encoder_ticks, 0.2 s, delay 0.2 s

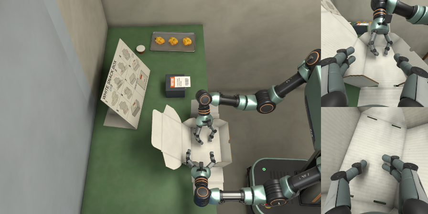R joints 34 -9 71 30 -105 -10, 564 -29 808, -9 59 -80, 93 34 15, 35, tips 0 -27 145, 12 25 146, -12 25 146. L joints 34 9 60 84 -94 1, 594 88 883, 2 -97 -23, -100 -2 -3, 91, tips 0 55 145, 12 -53 147, -12 -54 147. Torso joints 641. Base. Camera 653 797 2368, 9 -55 -83, -100 -7 -6
2431,1946,2856,2391,854,1936,35,0,-27,145,12,25,146,-12,25,146,2434,2149,2728,3007,980,2062,91,0,55,145,12,-53,147,-12,-54,147,641,0,0,2048

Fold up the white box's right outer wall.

2452,1947,2783,2380,879,1907,35,0,-27,145,12,25,146,-12,25,146,2432,2156,2670,3067,996,2031,103,0,59,146,12,-59,147,-12,-59,147,641,0,0,2048
